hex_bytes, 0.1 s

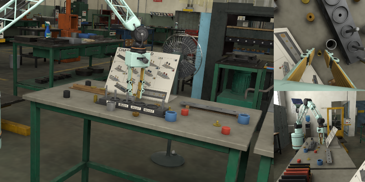R 22 441 1788, 0 100 0, -88 0 -47, 46. Base. Camera 481, 2 23 97, 100 -8 0

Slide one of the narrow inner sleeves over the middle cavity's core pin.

800800800800800800F1C800800800
